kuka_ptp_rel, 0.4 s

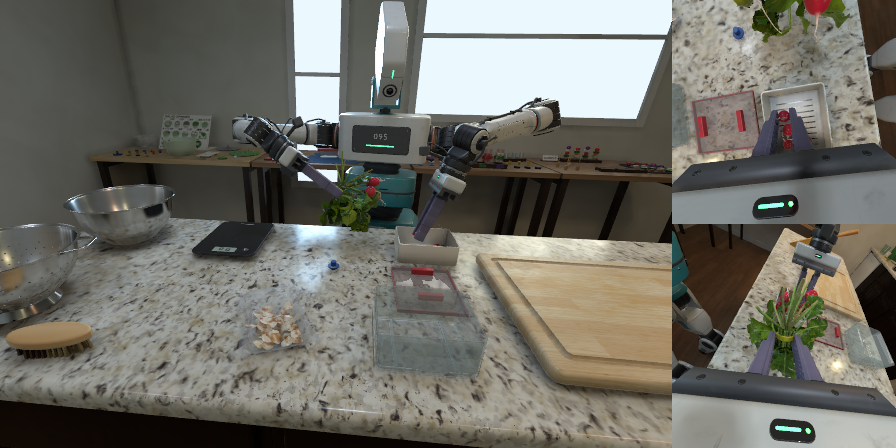R joints 97 47 -91 88 -38 64 -79, 497 -63 155, -7 82 -57, 95 23 22, 32. L joints 118 46 -118 99 117 -61 142, 507 162 68, 13 -34 -93, -98 -16 -8, 20. Torso joints 342. Base. Camera 1276 136 391, -90 -23 -38, -26 97 2

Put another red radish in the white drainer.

R: GRIP(26.2)
L: PTP_REL {A1 -3.53, A2 -0.12, A3 -2.41, A4 0.83, A5 -3.12, A6 5.15, A7 0.01}
L: GRIP(35.1)
